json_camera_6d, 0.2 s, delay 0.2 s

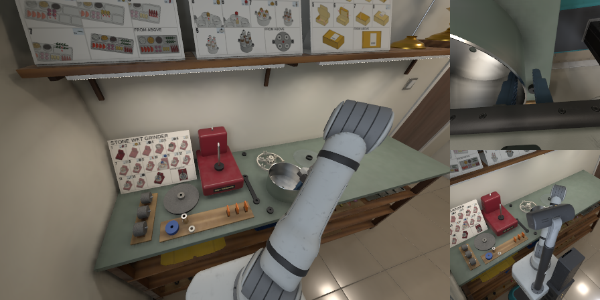R 361 211 763, -36 78 51, 25 61 -76, 22. Base. Camera 731, 0 -78 -63
{"arm": {"position": [0.361, 0.211, 0.763], "rotation": [0.900, 0.147, 0.410, 0.245, 0.607, -0.756], "gripper": 0.022}, "base": [0.000, 0.000, 0.000]}

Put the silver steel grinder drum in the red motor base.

{"arm": {"position": [0.361, 0.211, 0.764], "rotation": [0.900, 0.146, 0.410, 0.246, 0.607, -0.756], "gripper": 0.000}, "base": [0.000, 0.000, 0.000]}
